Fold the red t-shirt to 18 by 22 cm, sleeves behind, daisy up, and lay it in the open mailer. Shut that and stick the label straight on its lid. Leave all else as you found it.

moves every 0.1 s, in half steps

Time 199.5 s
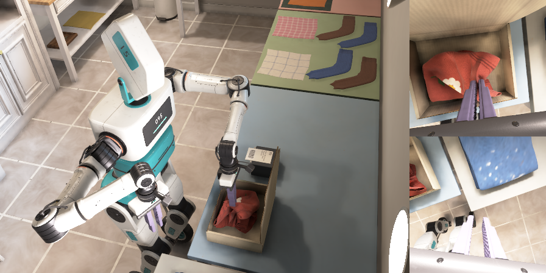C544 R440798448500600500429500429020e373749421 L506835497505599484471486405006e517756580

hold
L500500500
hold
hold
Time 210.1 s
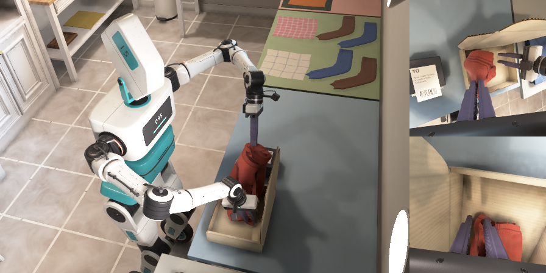C544 R524851488529595512408524530025e448756441 L530802544495589456472456415005e510753645

R506534506e511512511
R504530504e511512511 Le500504500
R504524504
R502522502
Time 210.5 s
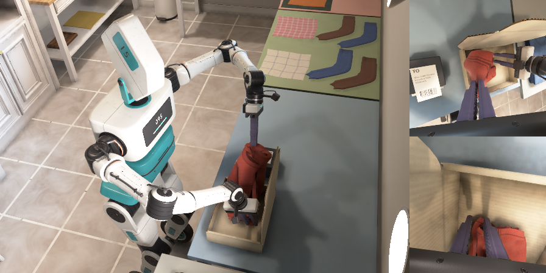C544 R525858489529595513408524530025e450759443 L530802544495589456472456415005e510754645

R502518502
R500514502
R500510500500500500494
R500506500
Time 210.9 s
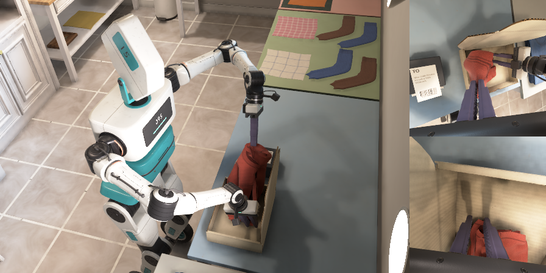C544 R525861489529595513408524530025e451761444 L530802544495589456472456415005e510754645

R498502502500500502500
hold
R498502500502500502494
R496502500502500504500
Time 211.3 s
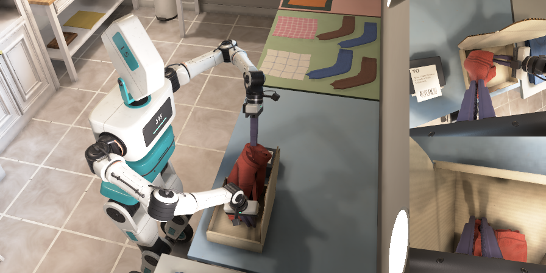C544 R525861490527595514407522530013e451762444 L530802544495589456472456415005e510754645

R496502500
R496502502500500502500
R496502502500500502494
R496500500500500502494
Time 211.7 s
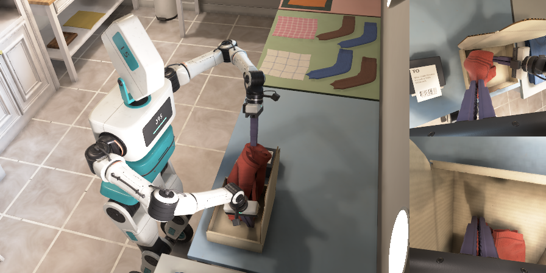C544 R524862490526596514407521530004e451762444 L530802544495589456472456415005e510754645

R496500500500500502495
hold
R496502502500500502500
hold
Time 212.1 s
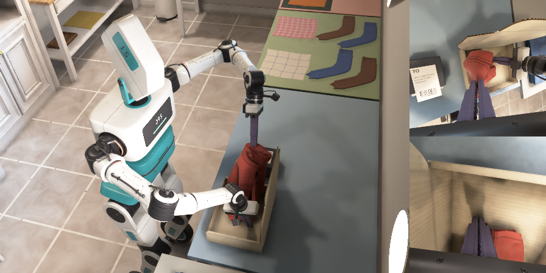C544 R523862490524596514407519530002e451762444 L530802544495589456472456415005e510754645

hold
R498500500
hold
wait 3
R500494500 L500494500
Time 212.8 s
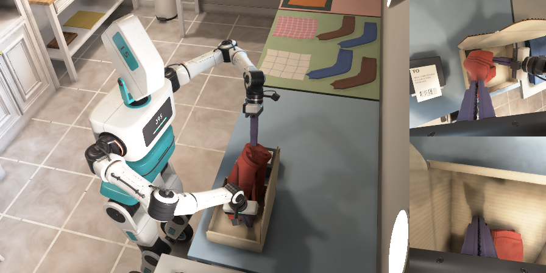C544 R523862490524596514407519530002e451762444 L530802544495589456472456415005e510754645

R498488502 L498490500500500498500
R498484502 L498488500
R498482502500500498500 L498488500500500498500
R498482502498500498500 L498486500
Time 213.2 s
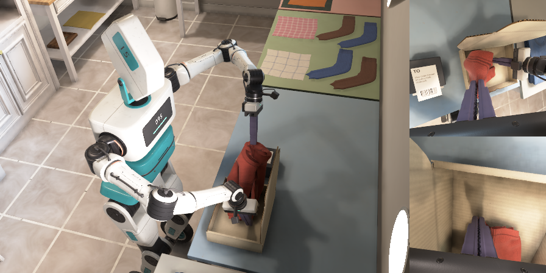C544 R523859490525596514407520531002e450760443 L530799544497590456472457415005e510753645

R496482502 L498486500502500498500
R496480502 L498486502
R496476500500500498500 L496484500500498498500
R496474502498500498500 L496482500500498496500
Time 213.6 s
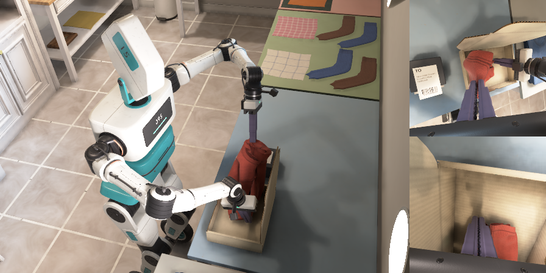C544 R522854491526596513407521530002e450757443 L529796544498590456472458414005e510752644

R496472502498500498500 L496480502
R496470500498500498500 L496480502500500498500e498486500
R494468500498500498500 L498480500500500498500
R492464500498500498500 L496476500502500496500
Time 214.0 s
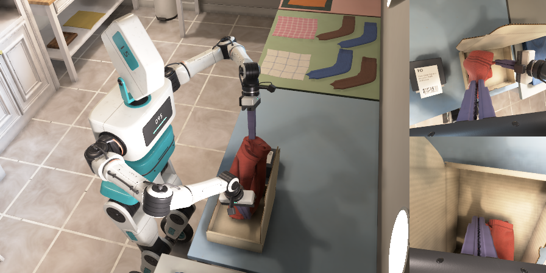C544 R521847491528595511408524530002e448752442 L529792545500590457471459414005e509749644

R492460502498500498500 L496476502502498496500
R492456500498500498500 L496474500500498496500
R490452501496498498500e488464497 L496472500500500496500
R490448501496496496500e484460495 L494470502502500494500
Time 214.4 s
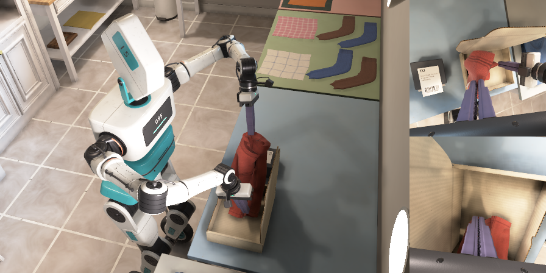C544 R519838491530595509408526529002e446746440 L528786545504590457470460413005e509747644

R490444499496494496500 L494470502502498494500
R488438495498494496500 L494470500502498494500
R488432493498494494500 L494470500
R485430491496494494500 L494470502500500494500
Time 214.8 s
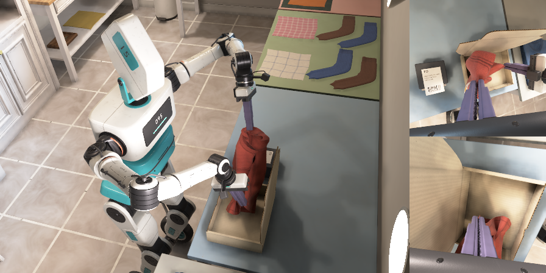C544 R516824490533594508408530525002e440738438 L526780545508591459470463412005e509744643

R483428489496494496500 L494468502500498494500
R481426487496494496500 L494468502502498494500
R481424485496492494500 L494470500502498494500
R481424485496492494500e459464491 L494472502502498494500
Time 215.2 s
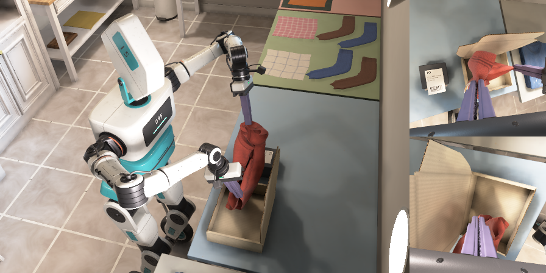C544 R512808487537593507408535519002e432731434 L525773546513590459469465412005e509741642

R481424485496492494500 L492472504502498494500
R479428485494494496500 L492472502500498494500
R477432485496496496500 L494474502500496496500
R477434487496496496500 L494476504500494496500e494482498
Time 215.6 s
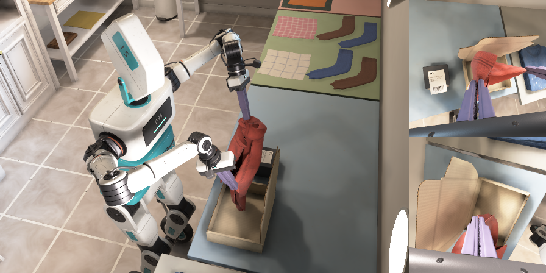C544 R508792484540591505409539514002e423725432 L524767546518590460469466411005e508738641

R477436487494498496500 L494476504500492496500e492482502
R475440488494500496500 L494476506498492498500
R473442486494500496500 L495478508498494498500
R473444486494500496500 L497478508500494498500
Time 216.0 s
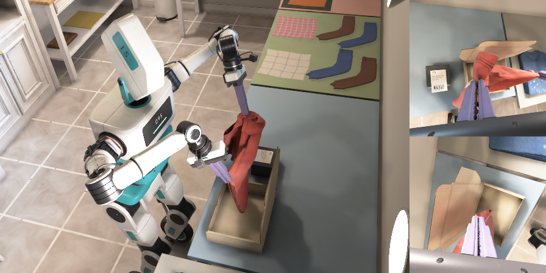C544 R502778481543590502410543511002e416721432 L522762548522589460473466410005e507735642

R473446488496500496500 L497480508500494496500
R473450488496500496500 L497482510500494496500
R473452488496500498500 L497484510500494498500
R475454488494500498500e472482504 L499484510498494498500
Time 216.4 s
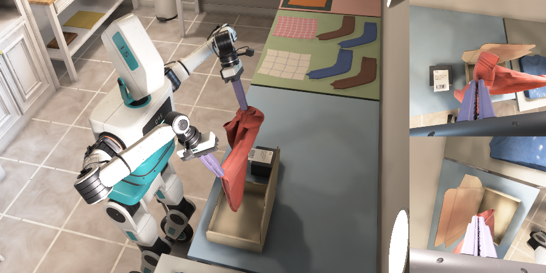C544 R496767478546589499412546510002e409719431 L521758550526588461477466409005e506733642

R475458490496502498500 L499484508498494498500
R475462492496502498500 L499486510500494498500
R477466489496500498500 L499488508500494498500
R479468489496500498500 L499488508500496498500
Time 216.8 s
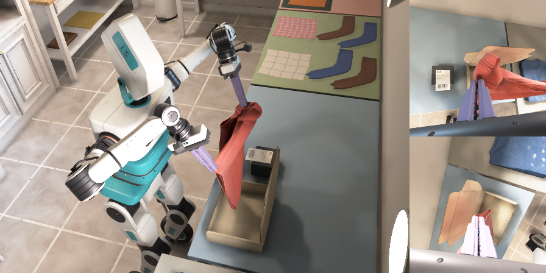C544 R491758476547588495412547509002e404716432 L521755552529588461480466408005e505732643

R479470491496500498500 L497490508500496498500
R481474491496500498500 L499492508500496498500
R483476491 L498492506500496498500
R484478493498500498500 L498494506
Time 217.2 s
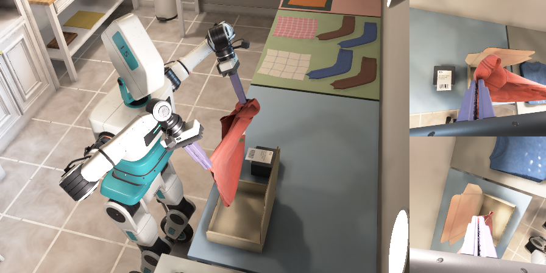C544 R487752474549587494413549508002e400716431 L521752553531587462482466408005e504731644

R484480495498500498500 L498494506500496500500
R486482495498500498500 L498494506
R488484495498500498500 L500494506500498498500
R488484493 L500496506500498498500
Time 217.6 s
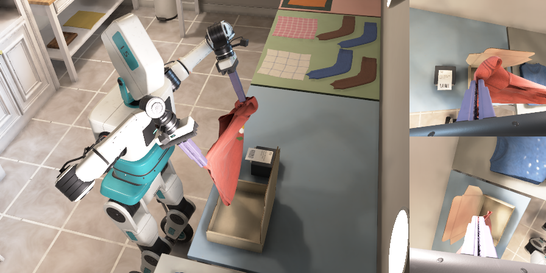C544 R484748473550586492414550507002e397716431 L520751554532587462483466408005e503731645

R488484493498500500500 L500498504500496500500
R490486495496500498500 L500498504500496500500
R490490497 L500496504
R492494497
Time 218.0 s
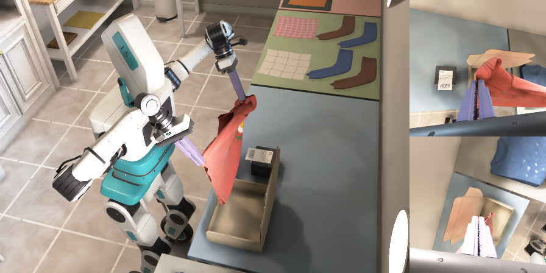C544 R481745472551586491415552506002e395715431 L520751555533586462484465408005e503731645

hold
L500500502
hold
hold
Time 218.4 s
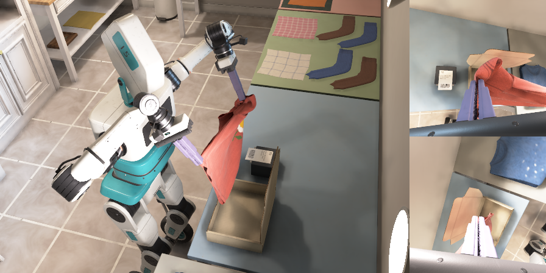C544 R481745472551586491414551506002e395716431 L520750555533586462484465408005e503731645

hold
hold
hold
hold
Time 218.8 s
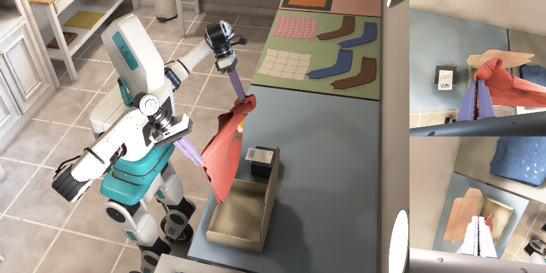C544 R481745472551586491414551506002e395716431 L520750555533586462484465408005e503731645

hold
hold
hold
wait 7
B500500503
